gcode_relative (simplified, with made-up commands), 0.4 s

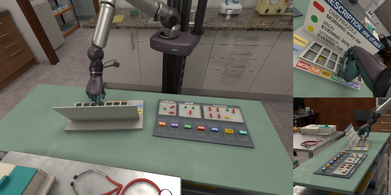R 637 -109 867, 0 0 -100, 91 42 0, 8, tips 17 30 107, 18 64 108, 7 43 74, -10 40 65, -21 39 59. Base. Camera 988 385 1414, -61 -38 -69, -50 87 -4

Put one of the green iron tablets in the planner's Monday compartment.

G91 G1 X-40.9 Y81.7 Z-0.1 A0.0 B0.1 C-4.9 S8.5
